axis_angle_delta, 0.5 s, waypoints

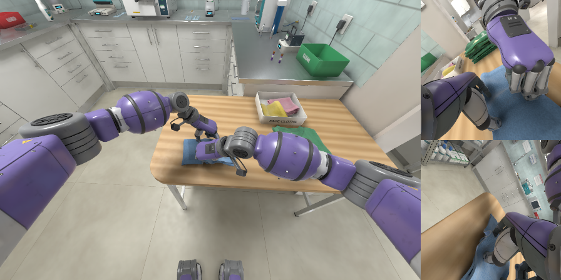R 460 13 818, 41 0 -91, 0 100 0, 14, tips 14 27 123, 15 68 124, 6 43 70, -10 40 62. L 539 11 819, -1 0 -100, 0 100 0, 34, tips 15 -13 124, 15 -81 125, 6 -43 74, -10 -40 66. Base. Head 0 52. Camera 160 0 1310, 62 0 -78, 0 -100 0

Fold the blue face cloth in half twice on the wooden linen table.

right position: 0.0 0.0 -0.2; rotation: -0.58 0.82 0.05 0.2; gripper: 2.8; thumb: 0.1 -1.1 0.2; index: 0.0 1.0 0.2; middle: 0.0 0.0 0.4; ring: 0.0 0.0 0.5
left position: 0.0 0.0 -0.2; rotation: 0.67 0.57 -0.47 0.1; gripper: 1.0; thumb: 0.1 -1.8 -0.2; index: 0.1 1.7 -0.1; middle: 0.0 0.0 -0.3; ring: 0.0 0.0 -0.3
